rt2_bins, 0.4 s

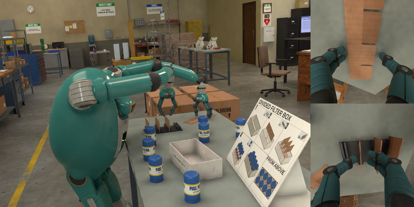R 331 250 107, -8 -2 -100, -95 -30 8, 23, tips 0 -20 145, 12 19 146, -12 19 146. L 533 504 17, 0 0 -100, -75 66 0, 81, tips 0 50 146, 12 -48 147, -12 -48 147. Base. Camera 500 -1494 576, -13 97 -23, 99 12 -7

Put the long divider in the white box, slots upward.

0 128 128 128 128 128 128 209 128 128 128 128 128 128 128 128 128 128 128 124 128 128 128 102 128 123 128 128 132 128 128 132 128 128 128 128
